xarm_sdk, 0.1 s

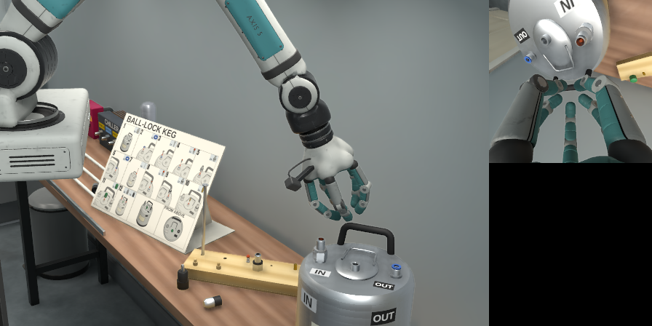R 651 -92 323, 41 -6 -91, 32 95 8, 29, tips 0 -22 146, 22 -7 146, 13 18 147, -13 19 146, -21 -7 147. Base. Camera 252 -1190 859, 17 92 -36, 99 -17 2
arm.set_servo_cartesian([651.4, -92.1, 323.1, 175.1, 24.1, 159.4])
arm.set_gripper_position(154)
arm.move_thumb(0.0, -22.3, 146.4)
arm.move_index(21.6, -6.8, 146.3)
arm.move_middle(12.6, 17.7, 146.9)
arm.move_ring(-13.4, 18.5, 146.4)
arm.move_little(-21.1, -6.7, 146.5)
base.move(0.0, 0.0, 0.0)

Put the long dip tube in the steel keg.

arm.set_servo_cartesian([626.4, -50.8, 328.1, 170.4, 32.4, 157.8])
arm.move_thumb(0.0, -22.4, 146.4)
arm.move_index(21.8, -6.8, 146.3)
arm.move_middle(12.7, 17.7, 146.8)
arm.move_ring(-12.6, 17.7, 146.4)
arm.move_little(-20.3, -6.8, 146.5)
